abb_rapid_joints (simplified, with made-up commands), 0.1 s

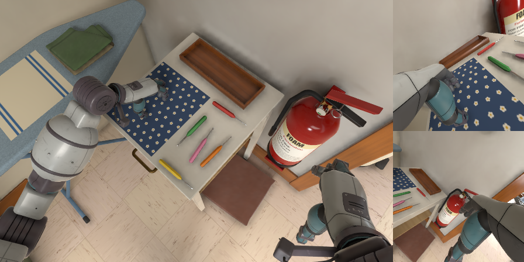R joints 92 53 -49 127 -127 97 -122, 666 -194 252, 1 0 -100, 100 0 1, 119, tips 21 -14 152, 30 130 154, 6 130 154. L joints 58 33 -13 94 42 -74 -4, 827 325 23, 6 -2 -100, -95 32 -7, 71, tips 21 -14 153, 30 -105 155, 6 -105 155. Torso joints 412. Base. Camera 537 -27 782, 32 21 -93, 41 -91 -6
T_ROB_R: MoveAbsJ [92.0,52.6,-49.0,127.0,-126.7,96.9,-121.7], v10, fine, tool0;
T_ROB_R: g_MoveTo 119.0;
T_ROB_R: Set_thumb [21.3,-13.6,151.9];
T_ROB_R: Set_index [29.9,129.6,153.6];
T_ROB_R: Set_middle [5.8,130.3,154.5];
T_ROB_L: MoveAbsJ [58.4,33.3,-13.1,94.1,41.9,-74.1,-3.7], v10, fine, tool0;
T_ROB_L: g_MoveTo 71.0;
T_ROB_L: Set_thumb [21.3,-13.6,153.0];
T_ROB_L: Set_index [29.7,-105.1,154.9];
T_ROB_L: Set_middle [6.0,-104.8,154.5];
Set_torso [412.4];
Set_base [0.0,0.0,0.0];

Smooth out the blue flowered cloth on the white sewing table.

T_ROB_R: MoveAbsJ [92.1,52.5,-49.0,126.9,-126.7,97.0,-121.7], v10, fine, tool0;
T_ROB_R: Set_thumb [21.2,-13.5,151.9];
T_ROB_R: Set_index [30.0,129.5,153.6];
T_ROB_R: Set_middle [5.7,130.2,154.5];
T_ROB_L: MoveAbsJ [55.8,34.5,-11.9,96.6,42.6,-73.7,-3.4], v150, fine, tool0;
T_ROB_L: g_MoveTo 75.1;
T_ROB_L: Set_thumb [21.4,-9.1,153.1];
T_ROB_L: Set_index [29.7,-104.6,154.9];
T_ROB_L: Set_middle [6.0,-105.2,154.4];
Set_base [-0.1,0.0,0.0];
